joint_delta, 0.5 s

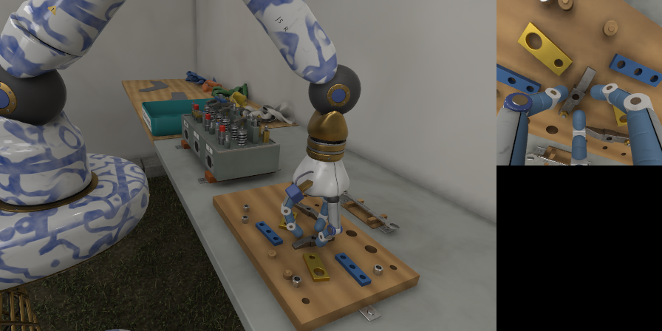R joints 25 37 -3 102 3 40 -117, 478 -219 23, 0 0 -100, 6 100 0, 33, tips 0 -24 147, 21 12 147, -21 12 147. Torso joints 514. Base. Camera 163 -577 354, 41 82 -41, 90 -43 4

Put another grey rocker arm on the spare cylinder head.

R501508501501500490500499t500503500i498499500m502499500 B500500500
